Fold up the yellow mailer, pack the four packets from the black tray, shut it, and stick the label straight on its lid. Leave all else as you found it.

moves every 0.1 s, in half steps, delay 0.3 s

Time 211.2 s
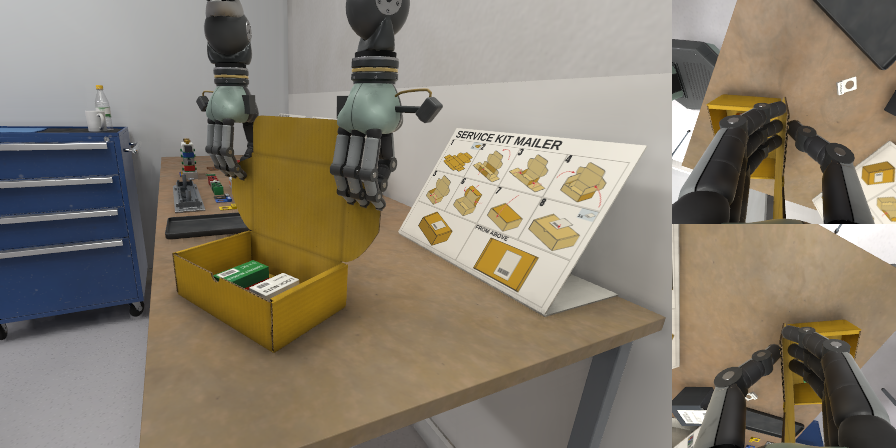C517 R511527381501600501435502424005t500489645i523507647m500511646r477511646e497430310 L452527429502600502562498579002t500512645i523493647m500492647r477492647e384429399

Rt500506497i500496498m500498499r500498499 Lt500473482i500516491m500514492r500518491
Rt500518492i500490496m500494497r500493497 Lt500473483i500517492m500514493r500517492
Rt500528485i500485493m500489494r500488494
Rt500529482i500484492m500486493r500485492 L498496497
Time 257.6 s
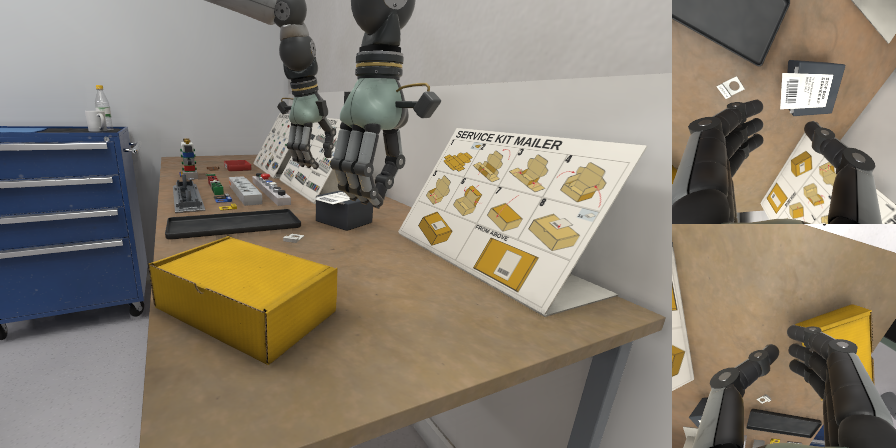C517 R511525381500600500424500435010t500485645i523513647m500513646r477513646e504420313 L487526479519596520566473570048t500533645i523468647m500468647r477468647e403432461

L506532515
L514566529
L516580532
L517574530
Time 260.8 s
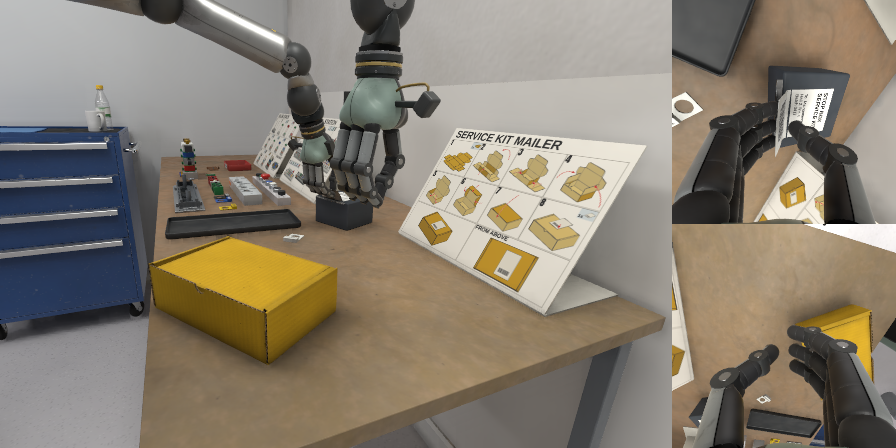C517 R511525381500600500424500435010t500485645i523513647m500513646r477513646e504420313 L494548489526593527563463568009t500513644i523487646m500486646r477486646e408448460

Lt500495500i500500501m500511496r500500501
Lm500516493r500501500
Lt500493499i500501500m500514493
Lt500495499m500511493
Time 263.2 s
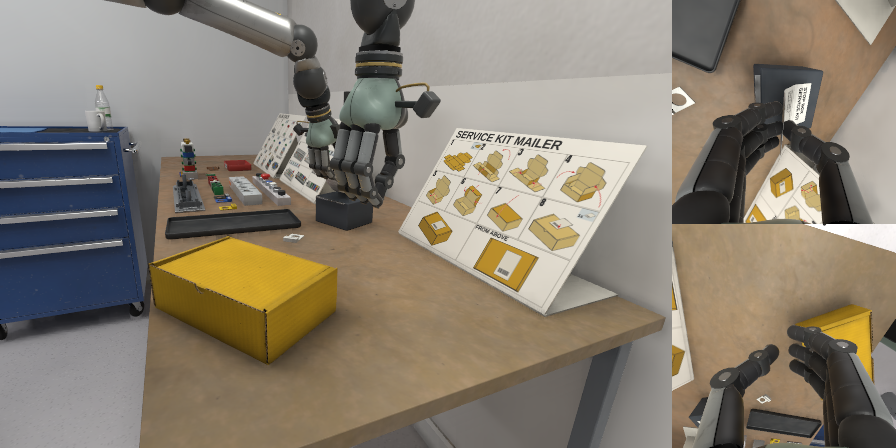C517 R511525381500600500424500435010t500485645i523513647m500513646r477513646e504420313 L498538494525593527563463568000t500506643i523489647m500493643r477488647e410444458

L509462511
L505454504
L499448482502502499500e500468496
R502498499 L493452456503504498500e487462505
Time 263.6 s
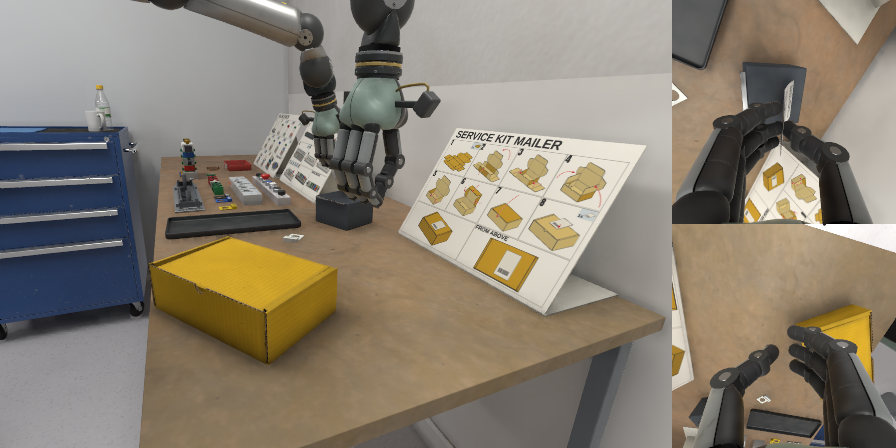C517 R511525381500600500424500435010t500485645i523513647m500513646r477513646e504420313 L501531497525593527563463568000t500506643i523489647m500493643r477488647e413442456

R519498501500502500500 L486470425504504495500e476466514
R537500505500506500500 L482490402503506496500
R546500509500508500500 L480500394503506496500
R549500509500506500500 L480500394503506496500
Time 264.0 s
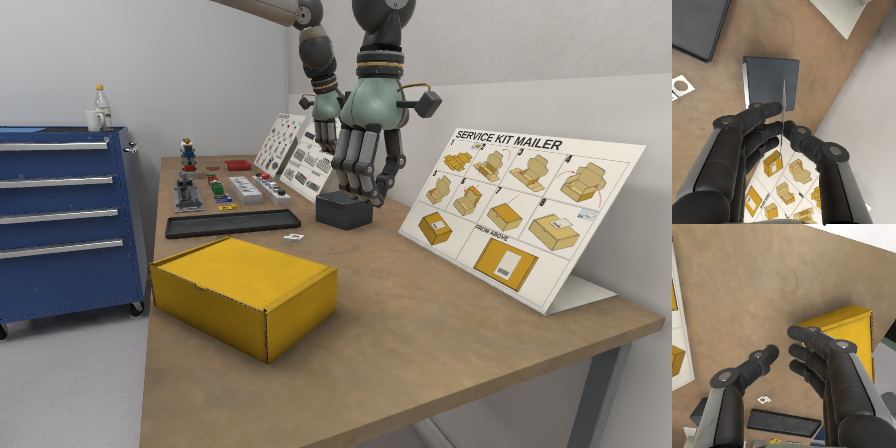C517 R512525381500600500424500435010t500485645i523513647m500513646r477513646e504420313 L501521491527592528564461566000t500506643i523489647m500493643r477488647e411435456

R551500508499506498500 L481498392504506495500
R544498505501506497500 L479500393504506495500
R527498503 L479500393503506496500
L480498394503506496500
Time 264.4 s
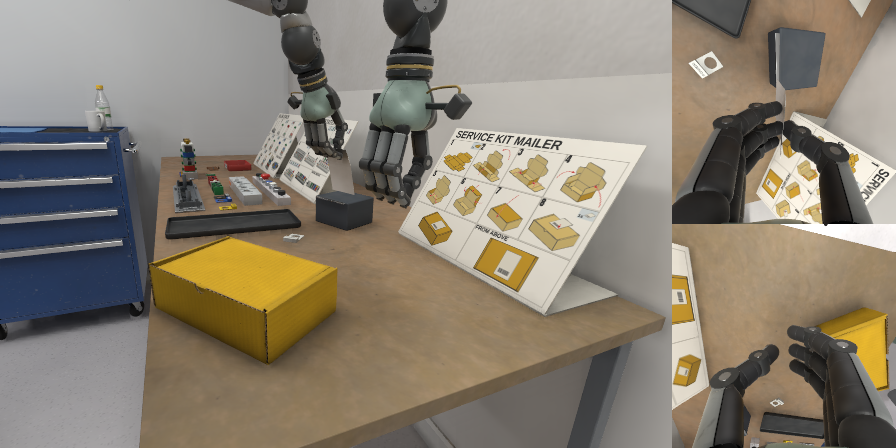C517 R522525383499600500421499439010t500485645i523513647m500513646r477513646e504422316 L497521469532590529565457562000t500506643i523489647m500493643r477488647e405430459

R497498499500500500500 L481498392503506496500e531490473
L480500394505506497500
L481498396505506497500
L480498394503508496500
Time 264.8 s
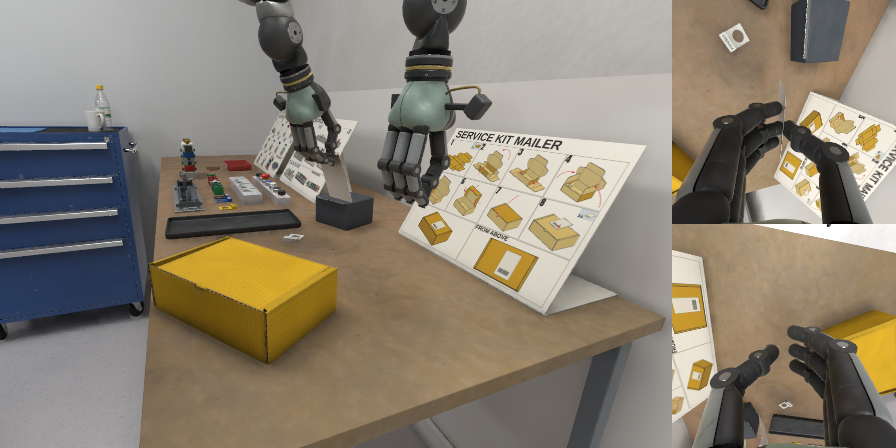C517 R528525383500600500420500440010t500485645i523513647m500513646r477513646e504423318 L493521445537588530566452558000t500506643i523489647m500493643r477488647e407428458

L481498396503506496500
L482500402504506495500e549484440
L488500438e534482454
L493498479
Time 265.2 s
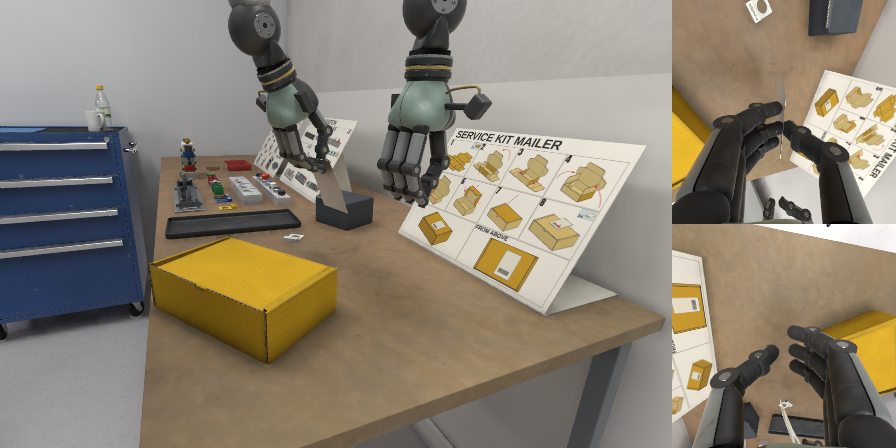C517 R528525383500600500420500440010t500485645i523513647m500513646r477513646e504423318 L490521423541586531568449553000t500506643i523489647m500493643r477488647e415426450

hold
hold
hold
hold
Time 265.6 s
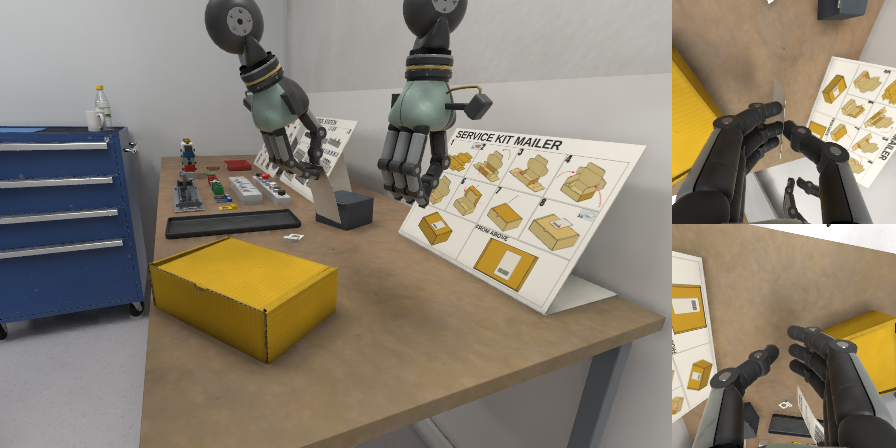C517 R528525383500600500420500440010t500485645i523513647m500513646r477513646e504423318 L488521411543584532568447550000t500506643i523489647m500493643r477488647e422423442

B498498502
B492492509
B484482519
B476473528
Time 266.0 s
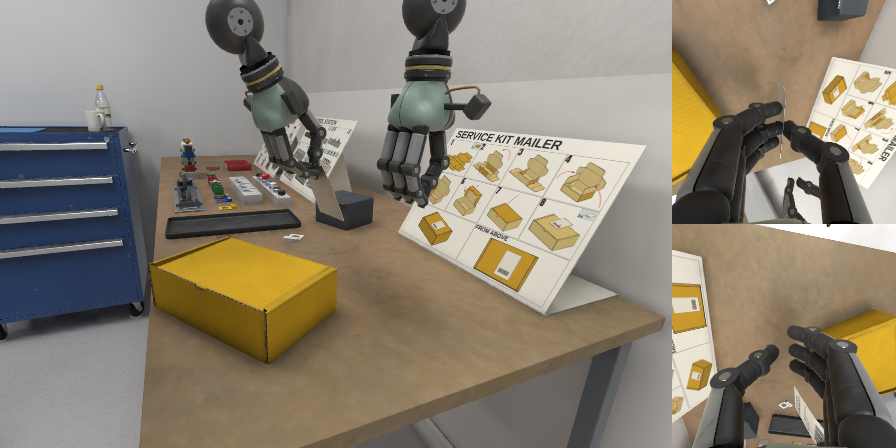C517 R527525383500600500420500440010t500485645i523513647m500513646r477513646e504423318 L488521412543585532568447550000t500506643i523489647m500493643r477488647e421423442

B469465536
B464459542
B460455547
B459453549
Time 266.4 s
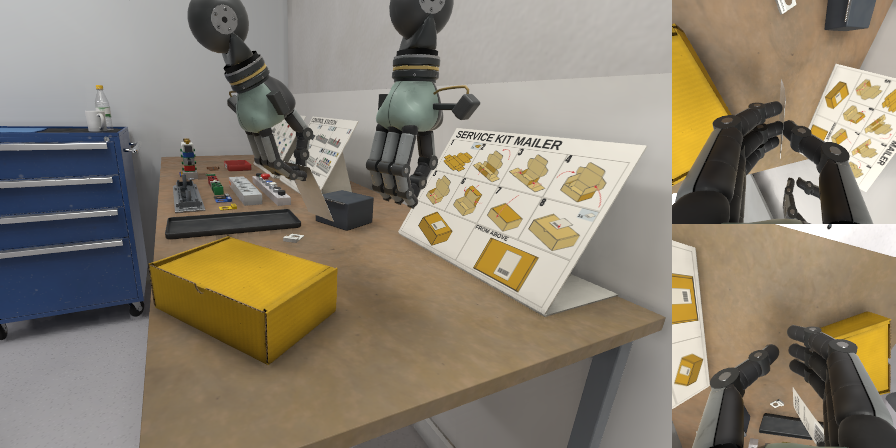C517 R522525382500600500424500435010t500485645i523513647m500513646r477513646e504423315 L481521408541585534565447555000t500506643i523489647m500493643r477488647e414423435

B458451551
B460453548
B463458544
L500500500 B467463539
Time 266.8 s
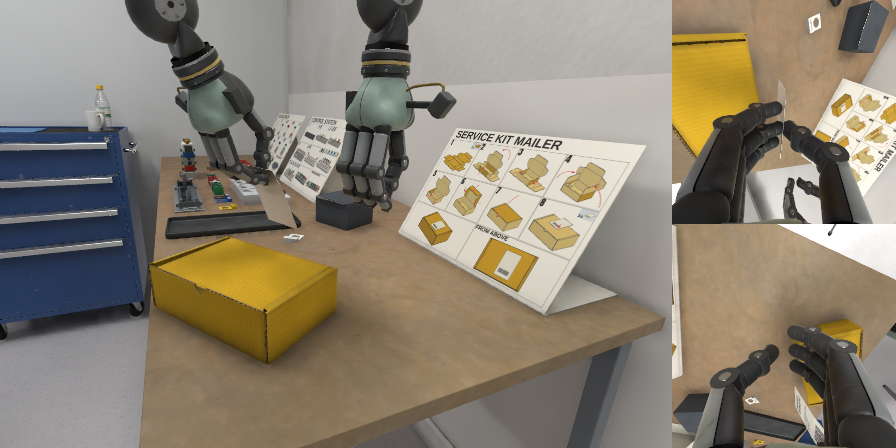C517 R512525375500600500434500425010t500485645i523513647m500513646r477513646e503423308 L467521395536585540556447563000t500506643i523489647m500493643r477488647e398423414

B473470532
B481479523
B489488513
hold
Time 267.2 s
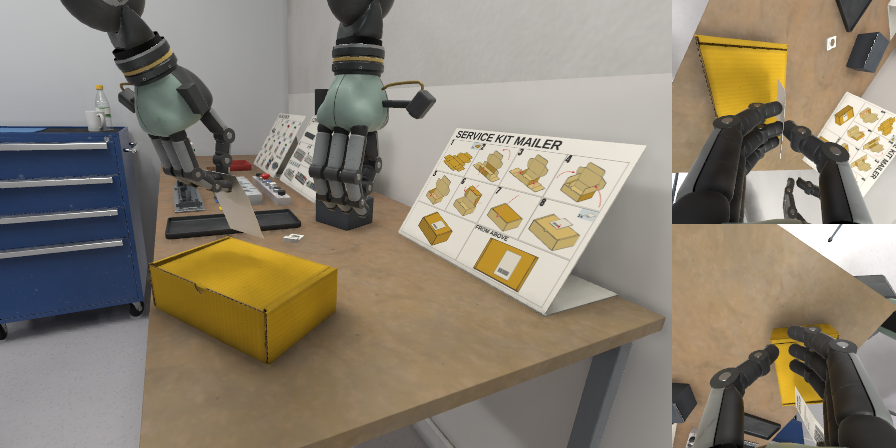C517 R503525368500600500444500417010t500485645i523513647m500513646r477513646e503423300 L457521382530585544547447570000t500506643i523489647m500493643r477488647e385423391

hold
hold
hold
hold
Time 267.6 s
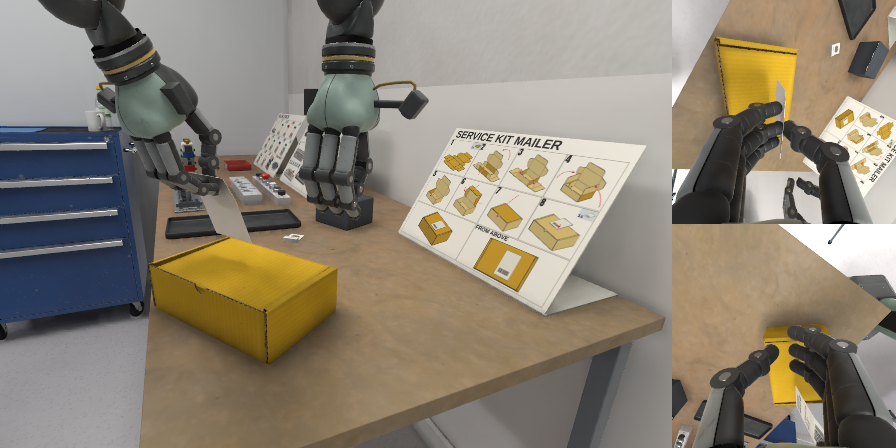C517 R501525367500600500447500415010t500485645i523513647m500513646r477513646e503423298 L454521379528585545545447572000t500506643i523489647m500493643r477488647e381424383

hold
hold
hold
R486512512 L507524501514500492500
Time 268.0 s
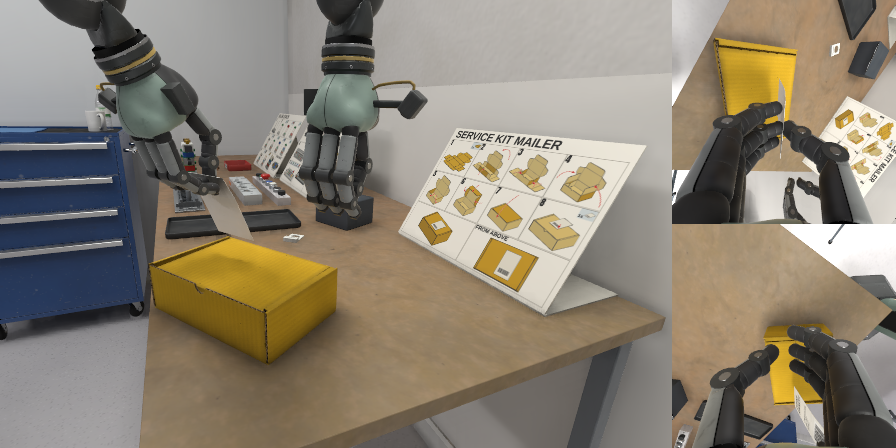C517 R501525367500600500447500415010t500485645i523513647m500513646r477513646e503423298 L454521379529585545545447572000t500506643i523489647m500493643r477488647e381423383

R475524525 L518550499525500484500
R473528529 L523560496529502482500
R473528529 L521556497527502483500
R470528528 L509548492518502488500
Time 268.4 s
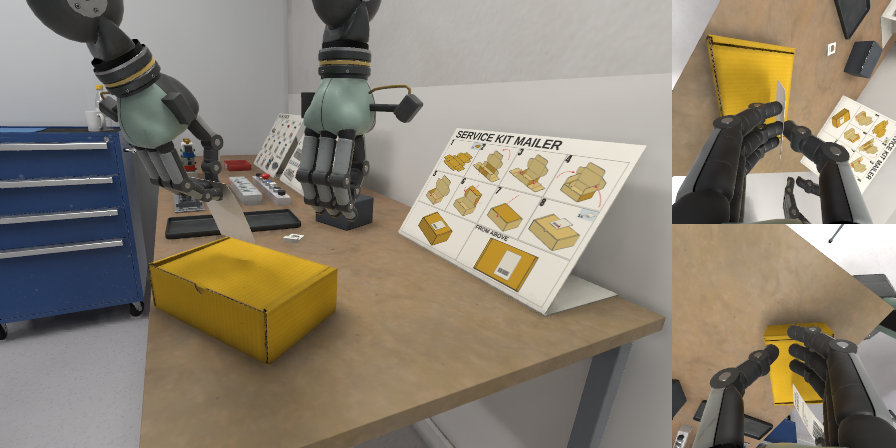C517 R499527369500600500447500415010t500485645i523513647m500513646r477513646e502424299 L456524379532580550543440568000t500506643i523489647m500493643r477488647e383425382

R470528528 L499540489509500492500
R470528528 L491536489
R470528528500502500500 L491532489e514526492
R471526530 L492530491e510522494
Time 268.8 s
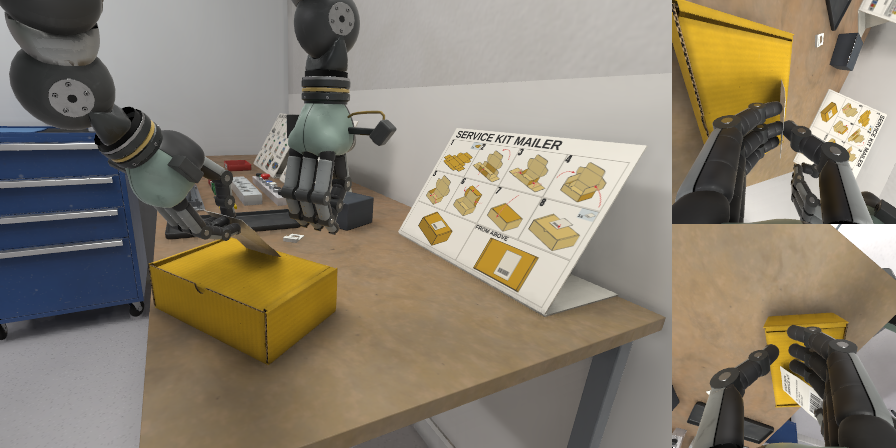C517 R494534376500600500447500415010t500485645i523513647m500513646r477513646e498429306 L460536379540568562537426557000t500506643i523489647m500493643r477488647e395436377

R473526526 L492528491e507520496
R484516516 L493524492
L495522491
L495522491
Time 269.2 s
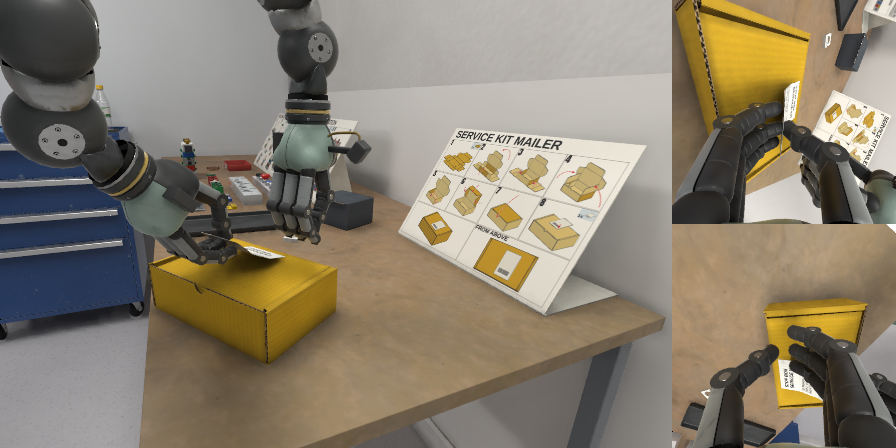C517 R488540382500600500446499416010t500485645i523513647m500513646r477513646e492435313 L459543377540567562536426556000t500506643i523489647m500493643r477488647e399442375

R498498497 L494520494
L495512496
hold
hold
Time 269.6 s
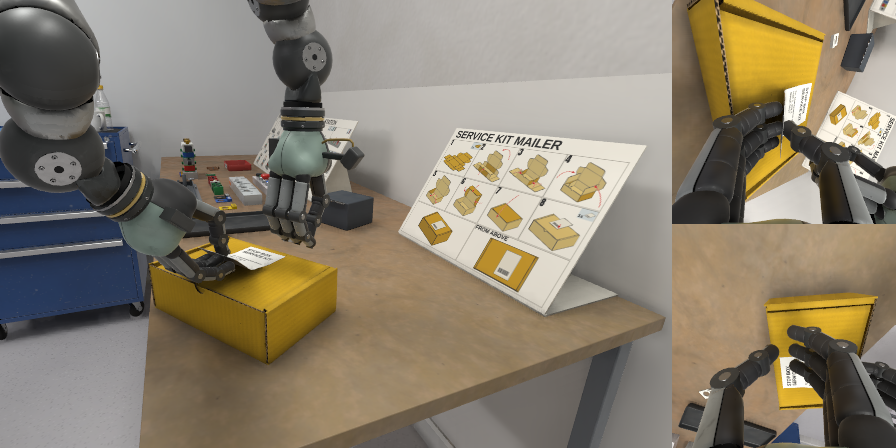C517 R487542384500600500446500416010t500485645i523513647m500513646r477513646e489437315 L458548376541567562536426556000t500506643i523489647m500493643r477488647e400446374

hold
R466504517
R434512534 L496498493
R420518542 L493498492
